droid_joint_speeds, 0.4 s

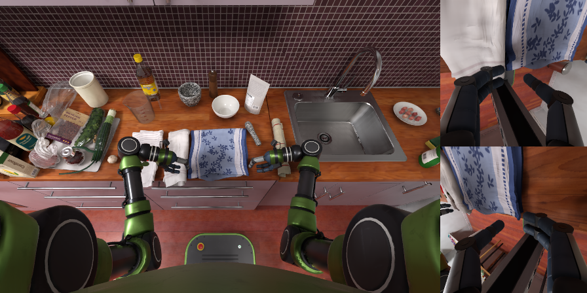R joints 19 0 93 76 -109 88, 442 -158 953, -1 58 -81, 0 -81 -58, 31, tips 0 -25 145, 12 24 147, -12 23 146. L joints 17 -3 103 68 -109 93, 431 166 966, 0 -43 -90, 0 -90 43, 32, tips 0 25 145, 12 -23 147, -12 -24 147. Torso joints 747. Base. Head 0 60. Camera 99 0 1736, 50 0 -87, 0 -100 0

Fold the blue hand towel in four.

[-0.35, -0.05, 0.33, -0.39, 0.23, 0.26, 0.56, 0.000, -0.015, 0.000, 0.000, 0.015, 0.000, 0.000, 0.015, 0.000, -0.39, 0.31, -0.17, -0.35, 0.25, 0.20, 0.56, 0.000, 0.012, 0.000, 0.000, -0.012, 0.000, 0.000, -0.015, 0.000, 0.000, 0.000, 0.000, 0.000, 0.00, 0.00]
